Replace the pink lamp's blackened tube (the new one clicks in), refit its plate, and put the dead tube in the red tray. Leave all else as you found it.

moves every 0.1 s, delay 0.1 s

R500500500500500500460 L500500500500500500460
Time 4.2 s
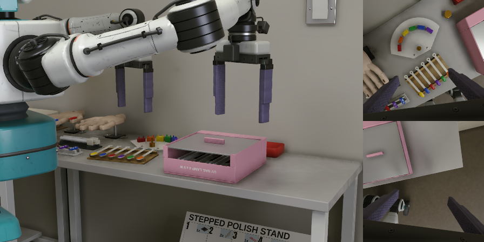C511 R534561554500600500564500424128e507507486 L464573652500600500564500424128e392516671

R499501503500502500460 L499501500500498500460
R498502508500505500460 L497502501500494499460
R496504515500510500460 L494503502499490499500
R495506521500514500460 L491504503499486498460
R494508525500517500460 L490504503499483498460
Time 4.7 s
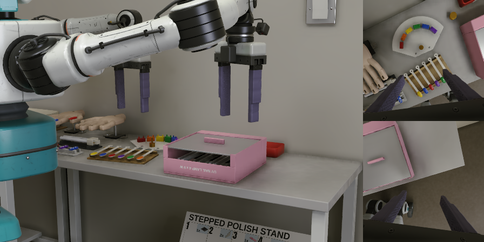C511 R533563561500600500553500415088e508506490 L461574653502600499575498434088e388517673

R494508527500518500460 L489505503499481498460
R494508528500518500471 L489505503500481497460
R493508528500518500500 L489505504500482497460
R493508527501519500500 L489505504499482498474
R494508527501519500500 L489505504500481498500
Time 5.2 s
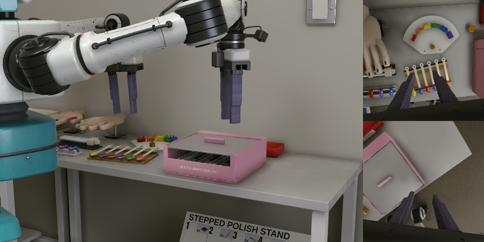C511 R530567574500600499525499403041e510505501 L456576654507600500592494460048e381518675

R494508527500518500500e500496524 L489505504500481498500
R493508528500518500500e499496525 L489505504500482497500
R493507527501518500500e499498524 L489505504501482497500
R494508527501518499500 L489505504501481498500
R494508527500519499500 L489504504501481498500
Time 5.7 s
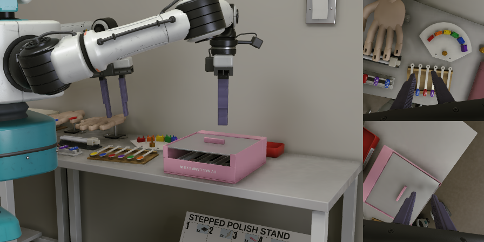C511 R526571589500600500489500401040e510504514 L450579656511599504599489495041e373519678

R493508528500519500500 L489505504501481498500
R493507526501517500500 L488505504501482498500
R494507524501516500500 L488505504501482498500
R495506520500514500500 L488505505501481498500
R497504515500510500500 L488505505502481499500e491497501
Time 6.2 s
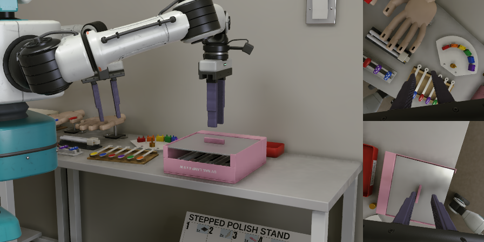C511 R522576603500600500457500409040e508505528 L444582659513599511594485530041e366520679

R499502508501505500500 L488505505502481499500
R500501503 L489504504502482498500
L488505504502482499500
L487505504502481499500
L488505504502481499500
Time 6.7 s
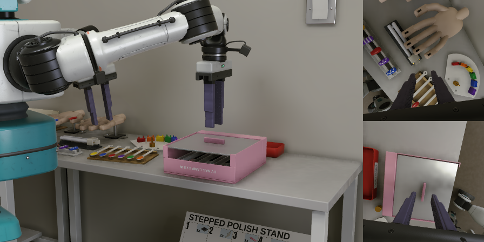C511 R522577606500600500451500413040e507506532 L437584661510598518578481560041e362520679

L488504504502482499500
L488504505502482499500
L488505504502483500500
L490504503502486500500
L493503502502490500500
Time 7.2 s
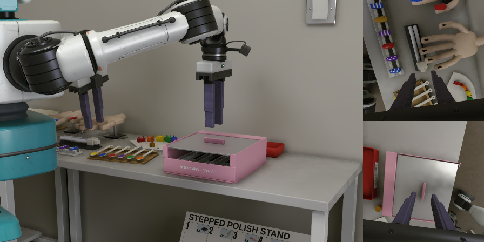C511 R522577606500600500451500413040e507506532 L430587664504597525551476582041e360522679

L496501501501494500500
hold
L500500500
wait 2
L501505502
L501512503501500499500
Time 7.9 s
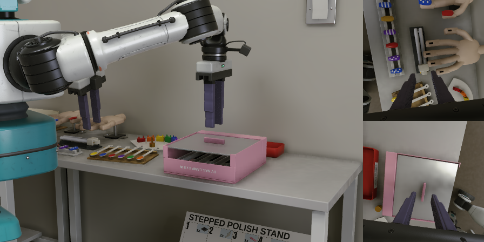C511 R522576606500600500451500413040e507506532 L429588664503596526547476585041e360522679

R500504500 L501517504
R500510500 L501517505501500500500
R500516500 L501516505
R500520500 L501516504
R500519500 L500516504
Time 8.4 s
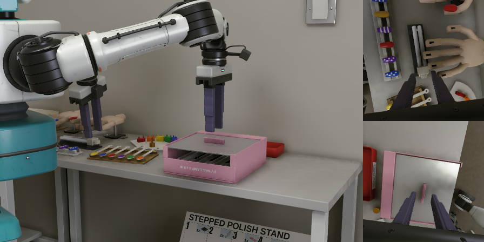C511 R522581606500600500452500413040e508509532 L430596666503596528547474585041e360526680

R500515500499501499460 L500515505500500500460
R500509500 L500511503
R499506500500500500500 L501506502
R500504500
L500503500
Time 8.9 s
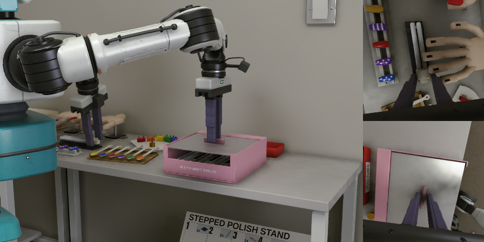C511 R522588606500600500451500413008e508511533 L430601668503596528547474585034e360528680

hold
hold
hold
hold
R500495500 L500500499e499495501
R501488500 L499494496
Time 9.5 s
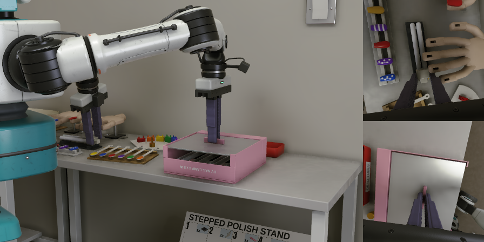C511 R522588606501600500451500413007e508511533 L430601668503596527547475585033e360528680

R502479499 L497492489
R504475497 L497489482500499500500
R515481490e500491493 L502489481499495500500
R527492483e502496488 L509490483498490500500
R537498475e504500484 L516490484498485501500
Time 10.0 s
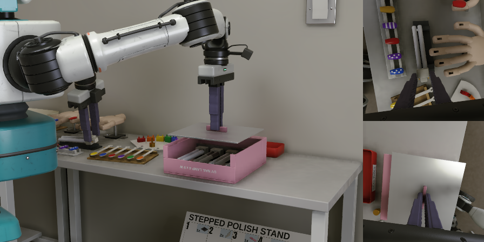C511 R525578604500600500451500413007e507507531 L429596661502596527544475586033e362525679

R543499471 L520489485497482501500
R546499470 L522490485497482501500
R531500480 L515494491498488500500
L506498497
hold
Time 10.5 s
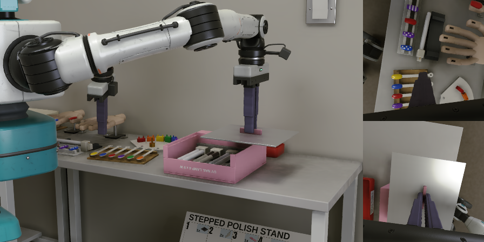C511 R546578591499600500451500413007e510509525 L439592654494597522518479596000e378524677

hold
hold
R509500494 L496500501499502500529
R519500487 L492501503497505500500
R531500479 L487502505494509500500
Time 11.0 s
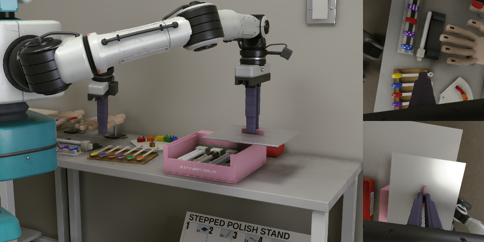C511 R547578590500600500451500413007e510509525 L438591654495597522519480596000e377524677

R539501475 L483502507493512499500
R538507475 L481502508492513499500
R532516479 L480502508491513500500
R522531487 L480502508491513500500
R510543495 L482502507493512500500
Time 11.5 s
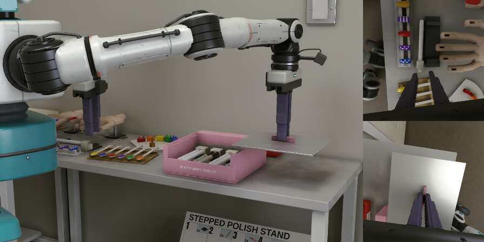C511 R566583577500600500451500413007e511517527 L428592658499600507541494591029e356526680

R503545499 L487502505495509500500
R501538500 L492501503496505500500
R500527500 L496500502498502500500
R500518501501500500523
R500510500
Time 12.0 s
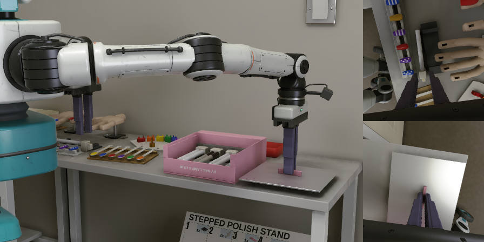C511 R568602576500600499451500413007e511525528 L423593660500600500552500586029e350527679

R500505500500500500500
R500501500
hold
hold
hold
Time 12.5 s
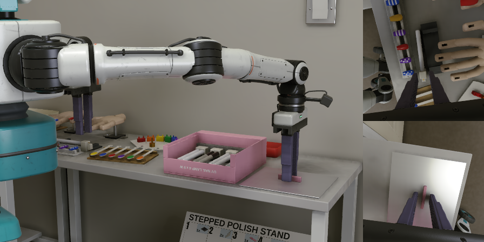C511 R568605576500600500451500413030e511527528 L423593660500600500552500586029e350526679

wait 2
L501507498500503500497
L503513497500505500500
L502515497
L501514499500501500500
L500513499
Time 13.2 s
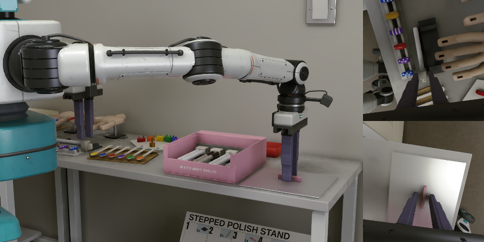C511 R568605576500600500451500413030e511527528 L424598659500600500555500583026e352529679

L500512500500500500474
L500508500
L500508500
hold
hold
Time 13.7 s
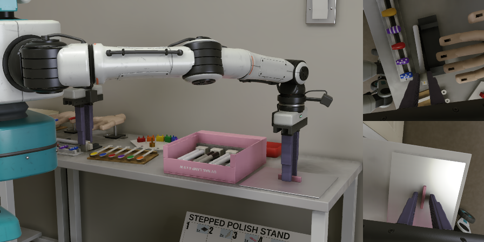C511 R568605576500600500451500413030e511526528 L424601659500600500555500583020e352529679

L500501501
hold
hold
hold
L500500500
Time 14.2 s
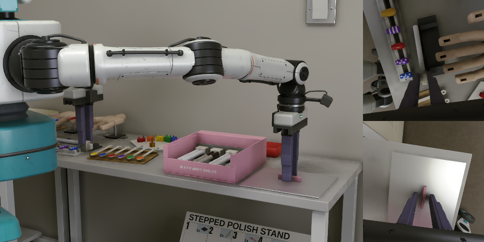C511 R568605576500600500451500413030e511527528 L424601659500600500555500583020e352530679

hold
hold
hold
hold
L500500500500500500510
L500500500500500500506
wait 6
L500500500500500500474
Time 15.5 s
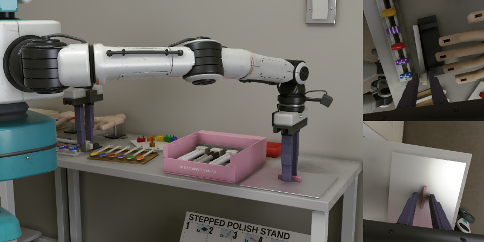C511 R568605576500600500451500413030e511527528 L424601659500600500555500583026e352530679

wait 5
L500500500500500500510
L500500500500500500506
hold
hold
hold
hold
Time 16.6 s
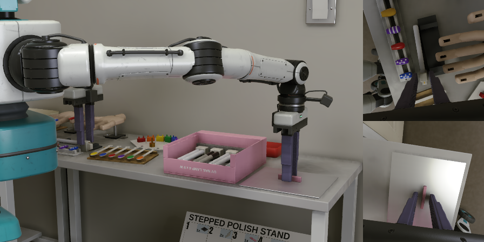C511 R568605576500600500451500413030e511527528 L424601659500600500555500583026e352530679

L500504500
L499512499
L499513499
hold
hold
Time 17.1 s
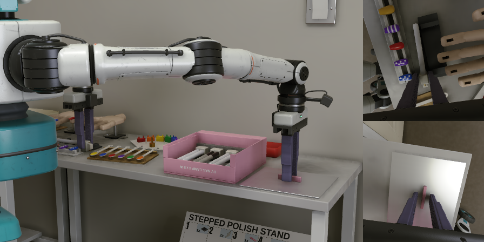C511 R568605576500600500451500413030e511527528 L424604659500600500555500583026e352531679

hold
L500502499500500500474
hold
hold
hold
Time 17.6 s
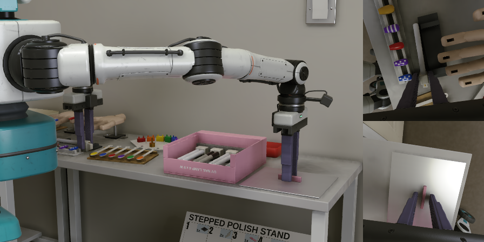C511 R568605576500600500451500413030e511527528 L424604659500600501555499583026e352531679

hold
hold
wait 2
R498490499 L500495499
R495479498500499501500 L500489499
R488469494501498502500 L501481500
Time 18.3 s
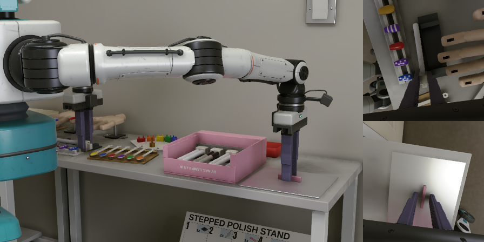C511 R567602576500600500451500413030e511524526 L424603659500600500555500583020e352530679

R479466491501497502500 L503477499500499500500
R471470487501497503500 L507481494498495502500
R465477485501497504500 L512488491495490503500
R460487485501497504500 L517491489493486503500
R457493485501497504500 L520491487493484502500
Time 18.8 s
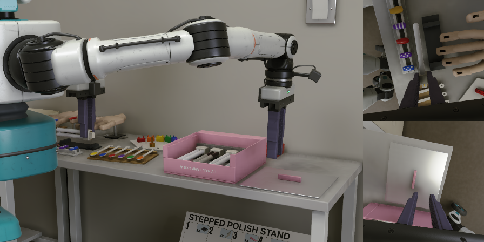C511 R553587570496600502456500410030e512515505 L428594656497600495546506588020e358528680

R455496485501497504500 L522493487493483502500
R455497488501497504500 L523496487493483502500
R454497495501496504500e495497479 L524499487493484501500
R454497502501496505500e496496487 L525500488492484500500
R455499511501497505500 L525500488492484500500
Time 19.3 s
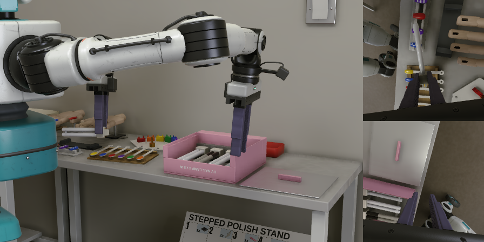C511 R529585564490599504462500408030e510513491 L440591649498598480517520597020e369529679

R458500518501497504500 L526500489492484500500e515502497
R460500524501497504500 L526501489492483499500e513503497
R462500528502497504500 L526501489492483498500e509504498
R464501529502497504500 L526502489493484498500
R466499527501497503500 L527500489493484498500
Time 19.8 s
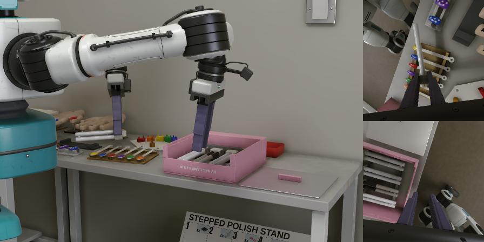C511 R507585576484598506467500406030e511513499 L455592643507594466486535593020e376531677

R472499522501498502500 L527499489493484497500
R481500515501498502500 L526500489492484497500
R491500507 L527500490492483496500
L528500490493483495500
R500500500 L527500490494484495500
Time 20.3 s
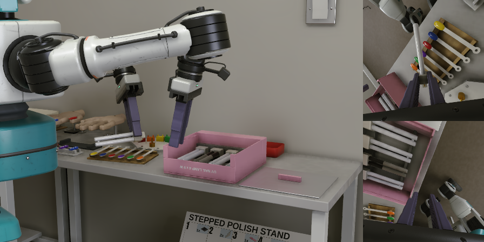C511 R496584584480598506470500404030e512512506 L469592637524587458461549578020e379535676

L527501490494484495500
L526504491494483495500
L525505491494483494500
L524507491495484494500
L523509492495484494500
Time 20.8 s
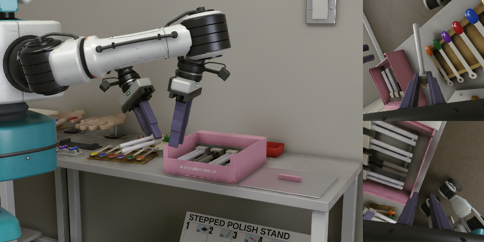C511 R496584584480598506470500404030e512512505 L484593632545579459445561557020e380540675

L521512493496485494500
L518512493496486494500
L513509495497489495500
L509505497498493497500
L504503498499496499500
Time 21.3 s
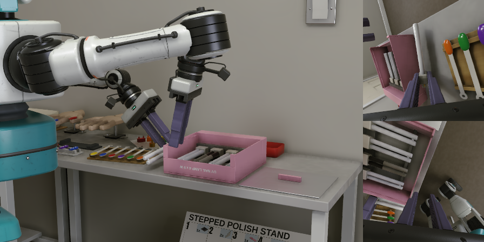C511 R496584584480598506470500404030e512512505 L494599628562571467440570539020e381545674

hold
hold
hold
L500503501
L500507501
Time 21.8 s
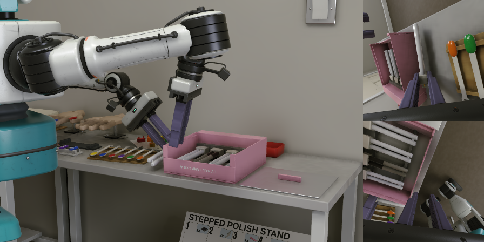C511 R496584584480598506470500404030e512512505 L494600628563571468439571537020e381545674

L500508500
L500506500e500500500
L500504500e501498500
L501502500500501500510
L500501500500501500505
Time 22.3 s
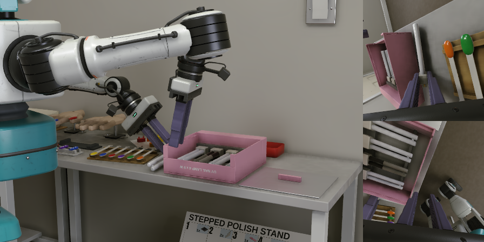C511 R496584584480598506470500404030e512512505 L494603628563571468440571537020e381546674

hold
hold
L498501501
L495499503
L491495505
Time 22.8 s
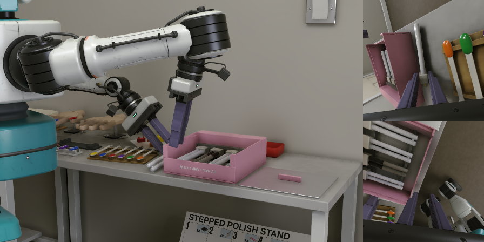C511 R496584584480598506470500404030e512512505 L493603628563571467440571537025e380545674

L489493506
L489491506
L490486507
L490481507500500500512
L493485507502498505500
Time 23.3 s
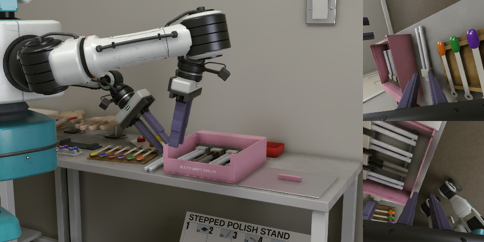C511 R496584584480598506470500404030e512512505 L488597632563571468440571537025e375543676

L497492505504497511500
L500495505505496515500
L500494505506495516500
L500493506507495516500
L500492506507495516500
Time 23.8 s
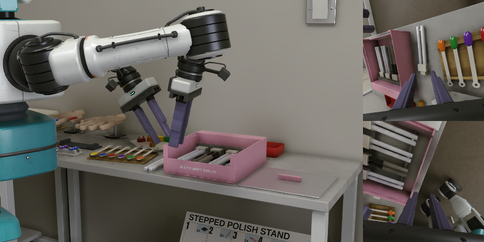C511 R496584584480598506470500404030e512512505 L487592635545587480421549538037e386532674

L500492506506495516500
L500492505506496516500
L500492505506496516500
L500492505506495516500
L499492506506495515500
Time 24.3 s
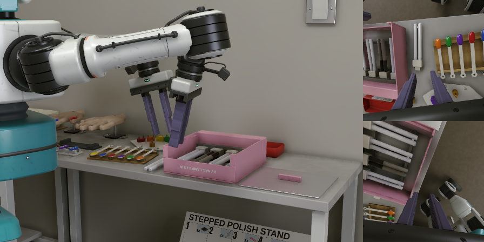C511 R496584584480598506470500404030e512512506 L487587638517598493408518534037e403523665

L499492505506496514500
L500493503504497510500
L500496502503498507500
hold
hold
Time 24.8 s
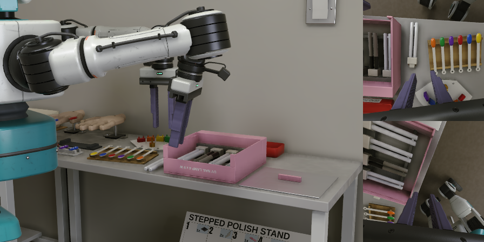C511 R496584584480598506470500404030e512512505 L486584640500600500405500530037e412519656

hold
B500500497
L500500500 B500500488
B500500476
R500500499 L501500499 B500500464
